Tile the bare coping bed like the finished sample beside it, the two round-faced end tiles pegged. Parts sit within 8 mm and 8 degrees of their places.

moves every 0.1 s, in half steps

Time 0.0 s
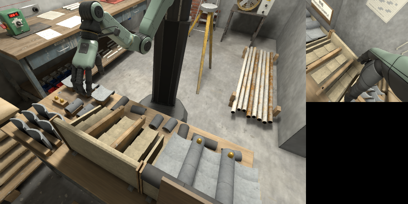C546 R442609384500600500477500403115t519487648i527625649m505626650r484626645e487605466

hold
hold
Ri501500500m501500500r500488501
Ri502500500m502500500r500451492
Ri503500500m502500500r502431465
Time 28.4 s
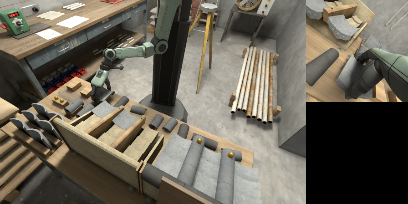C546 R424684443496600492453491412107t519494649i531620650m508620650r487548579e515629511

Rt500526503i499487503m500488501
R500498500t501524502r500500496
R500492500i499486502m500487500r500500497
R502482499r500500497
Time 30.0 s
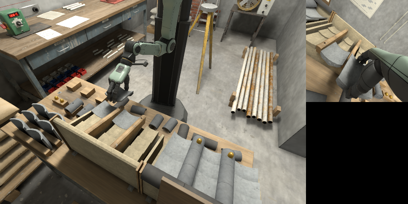C546 R461654411488597479453475415105t519495649i531619650m509619650r487551567e529630516

R576488432492500503500
R578490433492498503500
R579490435492498503500
R580490434492498503500
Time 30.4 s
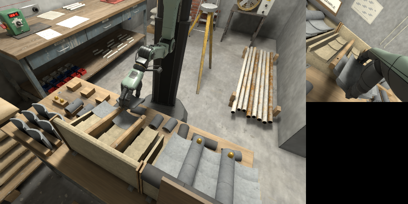C546 R478652396485595474454470417105t519495649i531619650m509619650r487551567e529630515

R579494432494498502500
R575498430494498502500
R569502425494498502500
R562512422494498502500
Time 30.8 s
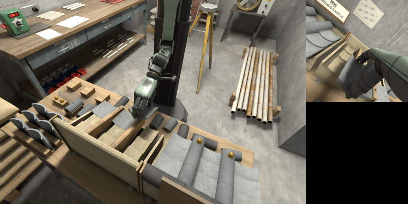C546 R493652382483594470455466417105t519495649i531619650m509619650r487551567e528630508

R549524422494498502500
R539532425494498502500
R526528444494500502500
R517522465
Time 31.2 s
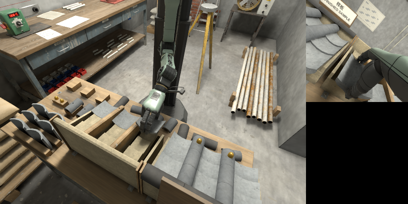C546 R503659365481592466456461419105t520495649i531619650m508619650r487551567e528628497

R507510482
hold
hold
R500498503
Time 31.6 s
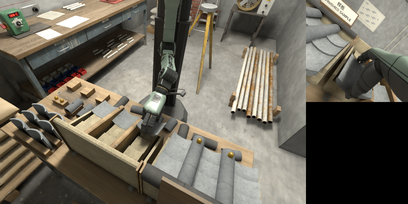C546 R503660364481592466456461419105t520495649i531619650m508619650r487551567e528628495

hold
hold
R498506501497498500500
R498512501
R497520500497500500500
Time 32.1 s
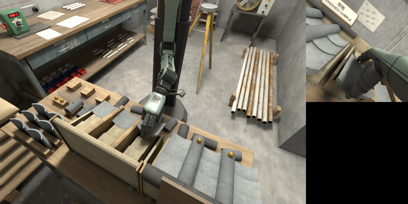C546 R503661364482592465457460419105t520495649i531619650m508619650r487551567e528628496

R498522497
R498522497
R498518497
R499514498
